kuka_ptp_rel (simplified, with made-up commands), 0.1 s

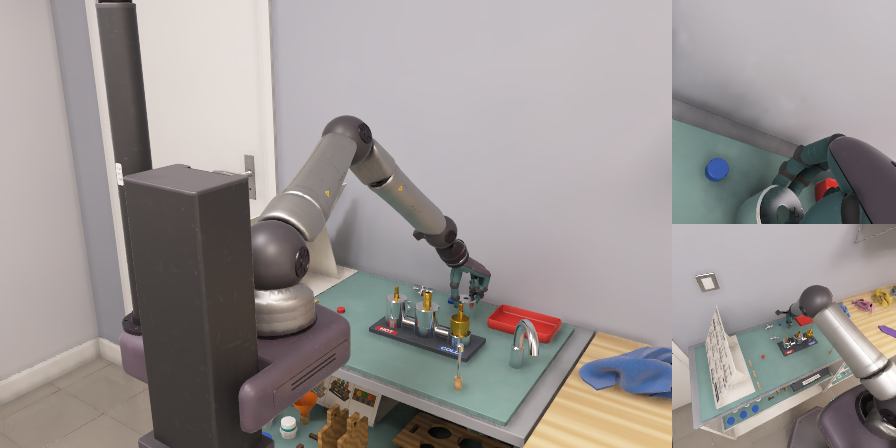R joints -14 69 -27 71 39 10 -6, 731 -41 50, 0 0 -100, 94 -34 0, 42, tips 15 17 124, 24 74 125, 6 74 125, -10 40 61, -21 40 55. Torso joints 736. Base. Camera -608 -609 724, 77 56 -32, 58 -81 -1

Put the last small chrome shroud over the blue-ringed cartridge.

PTP_REL {A1 -0.24, A2 -0.78, A3 -0.38, A4 0.36, A5 -0.14, A6 0.54, A7 0.10}
GRIP(27.9)
SET_thumb({thumb_x -0.1, thumb_y 0.9, thumb_z 0.0})
